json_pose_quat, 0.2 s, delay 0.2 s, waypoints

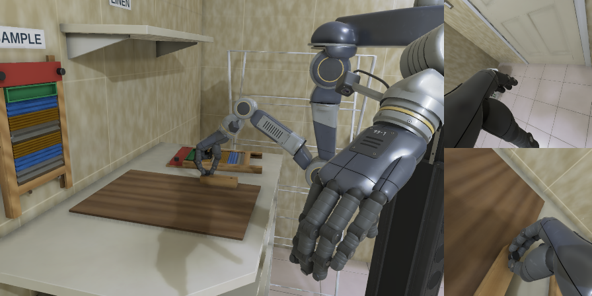R 318 -455 51, 0 0 -100, 79 -62 0, 10, tips 15 34 124, 24 59 126, 6 59 125, -10 41 64, -21 39 58. L 522 218 221, 0 0 -100, -100 0 0, 96, tips 15 12 123, 21 -106 124, 4 -106 125, -13 -107 122, -28 -104 102. Base. Camera 817 430 426, -51 -81 -28, -85 52 4
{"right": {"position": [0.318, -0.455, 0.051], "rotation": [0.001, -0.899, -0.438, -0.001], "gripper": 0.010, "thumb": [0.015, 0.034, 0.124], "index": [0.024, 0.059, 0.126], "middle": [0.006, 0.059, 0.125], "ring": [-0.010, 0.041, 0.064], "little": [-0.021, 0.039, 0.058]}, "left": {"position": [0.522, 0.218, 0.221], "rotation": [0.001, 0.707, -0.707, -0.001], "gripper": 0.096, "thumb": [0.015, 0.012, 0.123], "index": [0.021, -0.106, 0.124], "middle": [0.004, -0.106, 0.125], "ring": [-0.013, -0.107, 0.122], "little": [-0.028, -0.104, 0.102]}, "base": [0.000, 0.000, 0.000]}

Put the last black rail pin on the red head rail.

{"right": {"position": [0.318, -0.455, 0.056], "rotation": [0.000, -0.899, -0.438, -0.002], "gripper": 0.000, "thumb": [0.016, 0.047, 0.120], "index": [0.023, 0.051, 0.123], "middle": [0.006, 0.054, 0.123], "ring": [-0.010, 0.040, 0.060], "little": [-0.021, 0.039, 0.054]}}
